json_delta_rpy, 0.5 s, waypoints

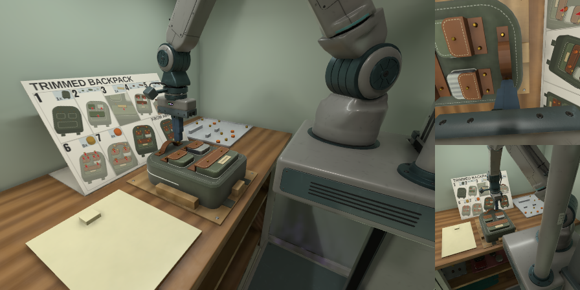R 488 157 98, 0 0 -100, 100 2 0, 0. Base. Camera 94 587 324, 46 -79 -40, -86 -52 3

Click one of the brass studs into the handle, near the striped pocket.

{"arm": {"position": {"x": 1.0, "y": -3.8, "z": 19.5}, "rotation": {"roll": 0.2, "pitch": 0.0, "yaw": -2.2}}}
